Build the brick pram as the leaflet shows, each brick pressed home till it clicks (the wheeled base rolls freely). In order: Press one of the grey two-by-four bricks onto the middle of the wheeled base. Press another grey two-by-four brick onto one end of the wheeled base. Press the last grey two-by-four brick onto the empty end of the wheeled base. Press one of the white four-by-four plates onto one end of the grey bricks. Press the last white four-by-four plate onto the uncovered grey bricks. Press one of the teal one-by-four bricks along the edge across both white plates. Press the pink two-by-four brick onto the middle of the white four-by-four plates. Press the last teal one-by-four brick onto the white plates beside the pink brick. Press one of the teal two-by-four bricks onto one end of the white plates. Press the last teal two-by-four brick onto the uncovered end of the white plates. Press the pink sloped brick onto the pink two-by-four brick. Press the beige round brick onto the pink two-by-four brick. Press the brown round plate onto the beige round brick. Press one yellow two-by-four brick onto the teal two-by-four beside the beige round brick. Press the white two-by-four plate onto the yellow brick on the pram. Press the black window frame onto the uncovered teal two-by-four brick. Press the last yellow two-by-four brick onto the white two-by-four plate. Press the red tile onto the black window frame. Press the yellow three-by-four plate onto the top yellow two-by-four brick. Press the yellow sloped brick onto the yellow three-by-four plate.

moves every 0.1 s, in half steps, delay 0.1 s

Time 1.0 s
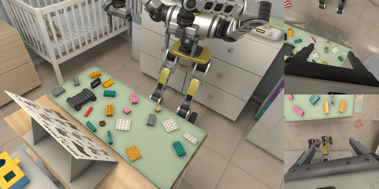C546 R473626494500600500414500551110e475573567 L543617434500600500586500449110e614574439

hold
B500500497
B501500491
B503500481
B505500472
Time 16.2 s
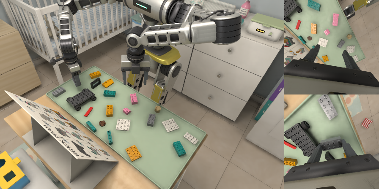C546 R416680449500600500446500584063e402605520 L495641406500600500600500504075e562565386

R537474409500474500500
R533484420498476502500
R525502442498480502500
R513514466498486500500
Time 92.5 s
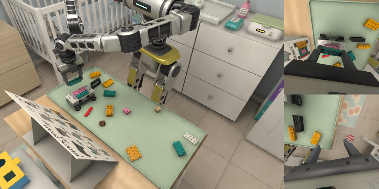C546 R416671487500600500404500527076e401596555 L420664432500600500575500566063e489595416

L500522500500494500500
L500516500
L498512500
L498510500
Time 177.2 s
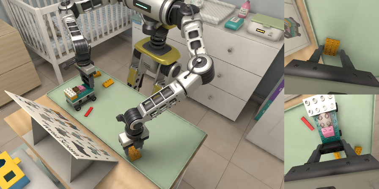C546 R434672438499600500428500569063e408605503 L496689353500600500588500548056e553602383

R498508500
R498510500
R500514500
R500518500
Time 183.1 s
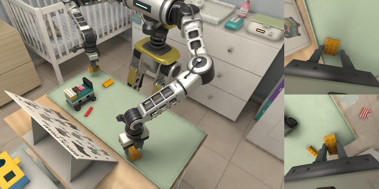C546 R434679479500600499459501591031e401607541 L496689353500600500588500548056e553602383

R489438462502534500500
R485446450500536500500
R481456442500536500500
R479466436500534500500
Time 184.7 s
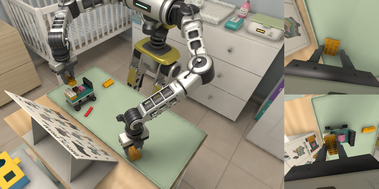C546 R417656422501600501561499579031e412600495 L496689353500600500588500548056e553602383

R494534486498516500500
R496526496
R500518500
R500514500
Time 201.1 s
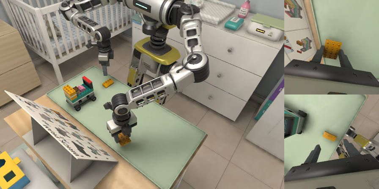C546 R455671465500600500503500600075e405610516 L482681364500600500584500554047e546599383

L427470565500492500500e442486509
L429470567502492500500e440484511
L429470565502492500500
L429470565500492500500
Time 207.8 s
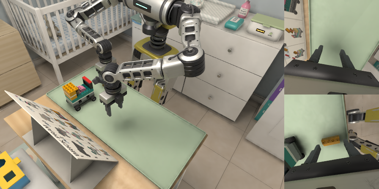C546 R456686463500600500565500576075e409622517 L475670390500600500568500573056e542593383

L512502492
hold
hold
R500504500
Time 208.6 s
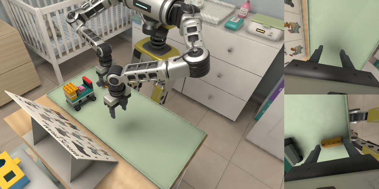C546 R456691462500600500565500576075e410624516 L478671388500600500568500573056e546594382

R500510500
hold
R500500500
hold
R500500500500500500477
hold
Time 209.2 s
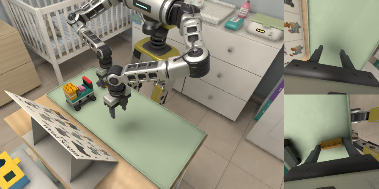C546 R456693462500600500565500576075e411625517 L478671388500600500568500573056e546594382

hold
hold
R500496500
R500474500500502500500
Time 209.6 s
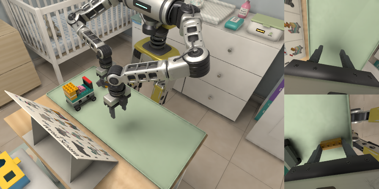C546 R456693462500600500565500576063e411625516 L478671388500600500568500573056e546594382

R498450500500508500500
R496440498500520500500
R496440496500530500500
R492440492500534500500
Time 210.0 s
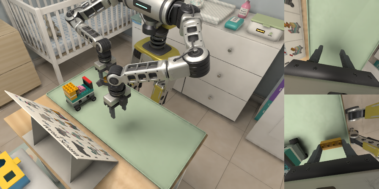C546 R456682462500600500573500569063e409622517 L478671388500600500568500573056e546594382

R486442486500536500500
R482446480500536500500
R478450476500536500500
R472456472500536500500
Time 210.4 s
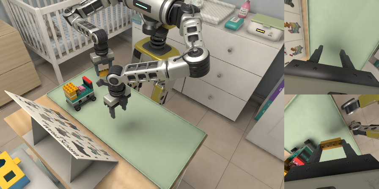C546 R452670458500600500589500546063e408618515 L478671388500600500568500573056e546594382

R468460468502534500500
R465466463502534500500
R463472461500536502500
R461478459498536502500
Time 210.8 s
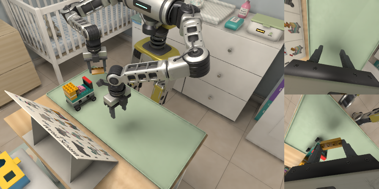C546 R445661450500600501598500520063e407614512 L478671388500600500568500573056e546594382

R459480457498534500500
R459482457500534500500
R459482457500536500500
R459482457500536500500
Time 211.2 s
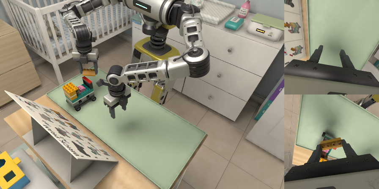C546 R436657441500600500600500493063e408611507 L478671388500600500568500573056e546594382

R459484457500534502500
R459482457498534502500
R461482457498536500500
R461482457500536500500
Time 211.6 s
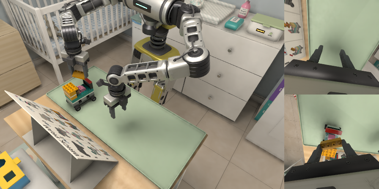C546 R427653431500600500594500466063e410608501 L478671388500600500568500573056e546594382

R459484457500534502500
R459492459500534502500
R463502461500534500500
R474516474498528500500
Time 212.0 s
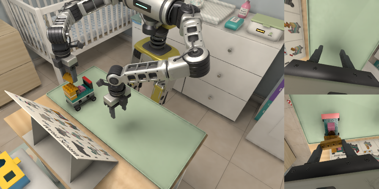C546 R419650421500600501581500442063e414604493 L478671388500600500568500573056e546594382

R488526488498522502500
R496526498
R498520500
R500516500500500500500
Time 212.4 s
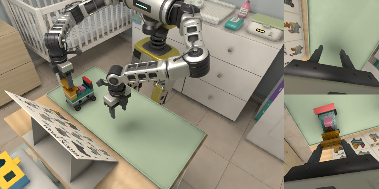C546 R416655419500600500573500431063e416605491 L478671388500600500568500573056e546594382

R500512500
R500508500
R500506500
hold
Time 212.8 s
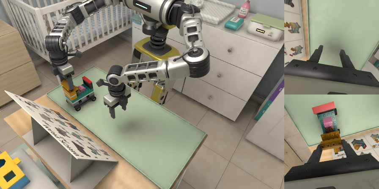C546 R416658419500600500573500431063e416607491 L478671388500600500568500573056e546594382

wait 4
R502502500
R502506500
R500508500
R500508500
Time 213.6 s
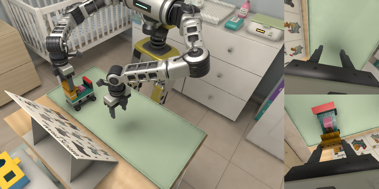C546 R416659419500600500573500431063e417607491 L478671388500600500568500573056e546594382

R502508500
R500508502
R500514502
R500518500
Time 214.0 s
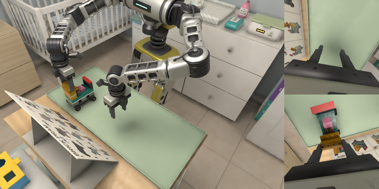C546 R416660419500600500573500431063e417608491 L478671388500600500568500573056e546594382

R500526500
R500534502
R502538502
R502536502
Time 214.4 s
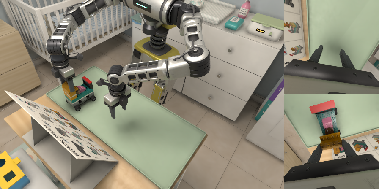C546 R416661418499600499573500431063e417608491 L478671389500600500568500573056e546594382

R502538502
R502536502
R502524502
R502514502
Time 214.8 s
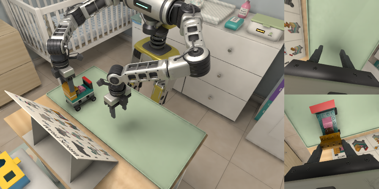C546 R416661418499600499573500431063e417608490 L478671389500600500568500573056e546594382

R502506502
R502502502
hold
R500500500
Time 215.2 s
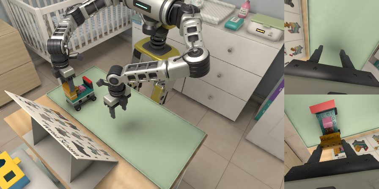C546 R416661419499600500573500431063e417608491 L478671388500600500568500573056e546594382

hold
hold
R500500500500500500515 L500502500
hold
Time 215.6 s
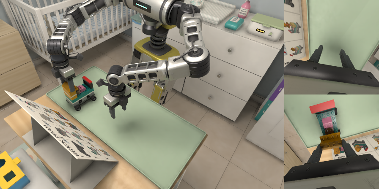C546 R416661419500600500573500431063e417608491 L478671388500600500568500573056e546594382

hold
hold
R500494500
R500470500
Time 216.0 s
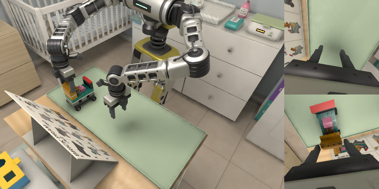C546 R416661419500600500573500431078e417608491 L478671388500600500568500573056e546594382

R500448508
R497440534
R495444562
R493458582
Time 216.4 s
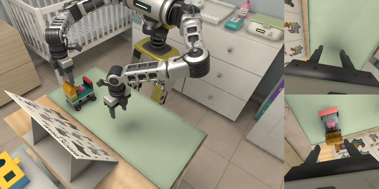C546 R416650424499600499573500432078e413605494 L478671388500600500568500573056e546594382

R495472594
R495478598e463486589
R495480598e469482592
R495480598e477484590
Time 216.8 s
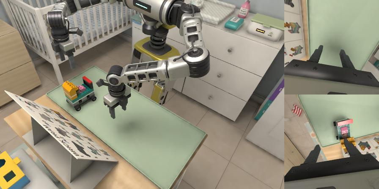C546 R414643444499600499573500431078e404603512 L478671388500600500568500573056e546594382

R495480592
R495482576e491482572
R497488556e495478552
R498494528e498484528
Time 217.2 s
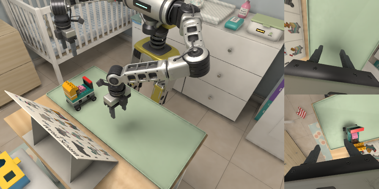C546 R412639462499600499573500431078e400599531 L478671389500600500568500573056e546594382

R500500508
hold
R500500500
hold
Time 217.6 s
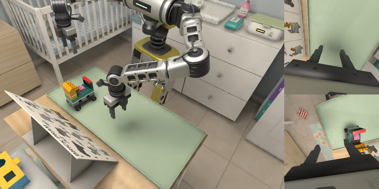C546 R412639465500600500573500431078e399597535 L478671388500600500568500573056e546594382

hold
hold
hold
hold
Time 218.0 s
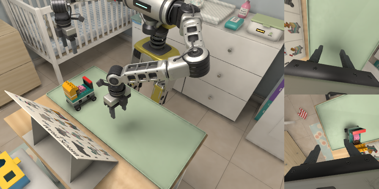C546 R412639465500600500573500431078e399597534 L478671388500600500568500573056e546594382

hold
hold
hold
hold
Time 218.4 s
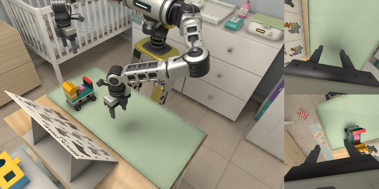C546 R412639465500600500573500431078e399597534 L478671388500600500568500573056e546594382

done
